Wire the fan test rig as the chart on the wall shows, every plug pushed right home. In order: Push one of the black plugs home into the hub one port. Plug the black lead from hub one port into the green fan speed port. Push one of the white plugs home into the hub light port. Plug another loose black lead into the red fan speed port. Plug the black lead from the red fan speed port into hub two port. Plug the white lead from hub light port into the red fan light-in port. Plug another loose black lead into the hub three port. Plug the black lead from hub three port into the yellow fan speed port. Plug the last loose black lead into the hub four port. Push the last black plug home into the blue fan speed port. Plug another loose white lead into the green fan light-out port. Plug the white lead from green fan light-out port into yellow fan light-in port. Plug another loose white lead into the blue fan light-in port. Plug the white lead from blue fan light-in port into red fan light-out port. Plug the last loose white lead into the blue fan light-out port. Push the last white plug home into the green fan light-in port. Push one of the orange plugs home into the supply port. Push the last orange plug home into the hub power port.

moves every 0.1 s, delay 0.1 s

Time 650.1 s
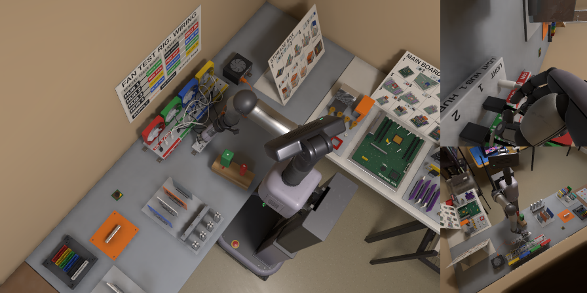C569 R496901422454582534440499420005t515527590i515552591m505537562r492534556e535792410

R500501500t499504500i500495500
R500502500501499499500
hold
R499502500t500503500
R499503500500500500500t500500499i500498499r500500499
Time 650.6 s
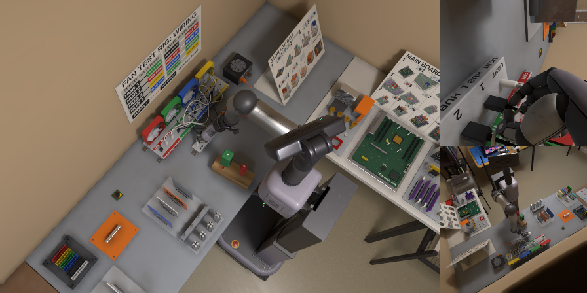C569 R496901422454582534440500420001t514529590i515549592m505537563r492534556e535792409

R499505500499500501500t501503498i501495498m500500498r500500498
R500507500498500501500t501506497i502493497m500500497r500500497
R501509500498500501500t501508497i502492497
R501511500498500501500m500500497r500500498
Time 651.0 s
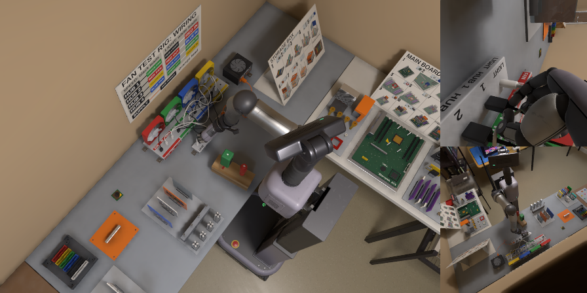C569 R495901422453582534441499420001t515529590i516548591m505537561r492534555e535793410

R501513500498500501500i500493497r500500498
R500515500498500500500m501500497r500500498
R500517501498500500500r500500498
hold
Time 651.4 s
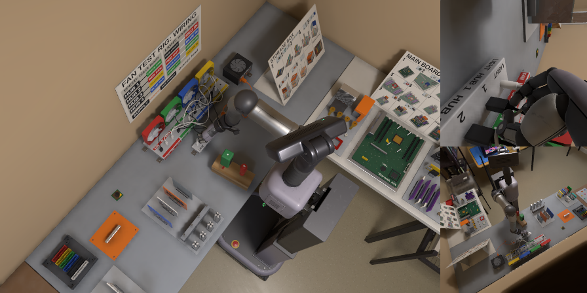C569 R496902422451581532441496420002t514528590i516547589m505537558r492534551e535795412

Rm500500498r500500498
R500511500502500497500t501506497i500496500m499500500r499500500
R500506500504500495500t501502499i499502502m500500502r500500503
R499501500504500495500t501498500i499506503m500499506r500499505
